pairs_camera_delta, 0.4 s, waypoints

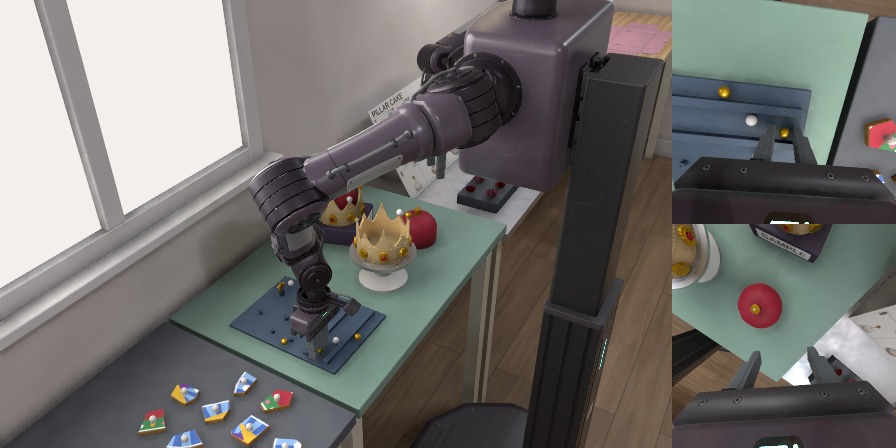R 258 -146 1662, 5 84 54, -19 -52 83, 66. L -37 263 1350, 5 84 54, -54 48 -69, 24. Base. Camera 966, -5 -84 -54

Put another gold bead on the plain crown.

R: position x=+0 y=+0 z=+0 rotation rx=-0.1 ry=+0.0 rz=+0.0 | L: position x=+0 y=+0 z=+0 rotation rx=-0.1 ry=-0.4 rz=-0.3 grip=-3 | base forward=+0 left=+0 turn_left=+0.0
